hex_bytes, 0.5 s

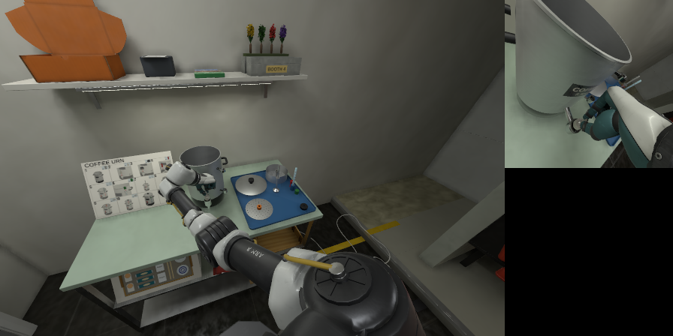R -217 570 600, 1 100 3, 54 -4 84, 0, tips 15 35 125, 17 52 126, 6 44 67, -10 42 60, -22 40 54. Base. Head -46 35. Camera 747, 1 58 82, 100 -1 0

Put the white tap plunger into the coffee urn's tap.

7FF7EF89C800800800FFF800800800800800800800800800800800800800800800800800800800800
